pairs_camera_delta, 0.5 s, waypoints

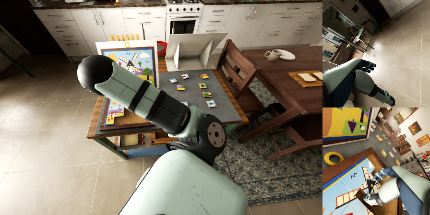R -186 -18 668, 0 57 82, 99 -9 7, 47, tips 13 10 105, 20 69 106, 5 69 106, -9 36 47. L -547 291 179, -1 58 82, 88 39 -27, 81, tips 13 10 103, 18 -89 104, 3 -89 105, -11 -90 102. Base. Head -53 55. Camera 576, 0 -57 -82

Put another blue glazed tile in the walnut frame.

R: position x=-16 y=-1 z=-7 rotation rx=-1.1 ry=-8.4 rz=+6.6 grip=+8 thumb thumb_x=+0 thumb_y=-5 thumb_z=+0 index index_x=+0 index_y=+5 index_z=+0 middle middle_x=+0 middle_y=+5 middle_z=+0 ring ring_x=+0 ring_y=+0 ring_z=+0 | L: position x=+0 y=+0 z=+0 | base forward=+0 left=+0 turn_left=+0.0 | head pan=+0.2 tilt=+0.0
